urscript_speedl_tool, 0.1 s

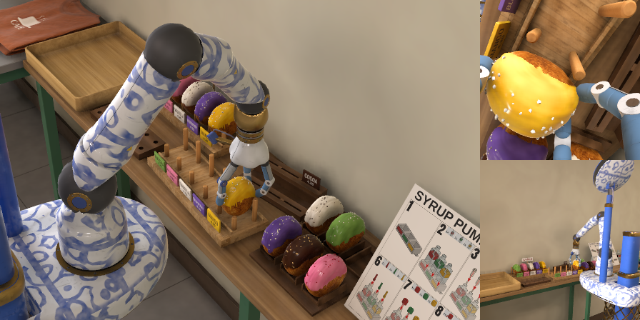R 51 1073 1286, 0 100 0, 82 0 57, 68, tips 0 -75 145, 19 15 147, -20 16 147. Base. Camera 1170, 2 61 79, 100 -3 0

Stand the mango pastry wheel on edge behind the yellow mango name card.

speedl(in_tool([0.006, 0.002, 0.051, 0.00, 0.00, 0.00]), a=5)
rq_move(160)
set_thumb([0.000, 0.000, 0.000])
set_index([0.000, 0.000, 0.000])
set_middle([0.000, 0.000, 0.000])
set_base([0.000, 0.000, 0.00])
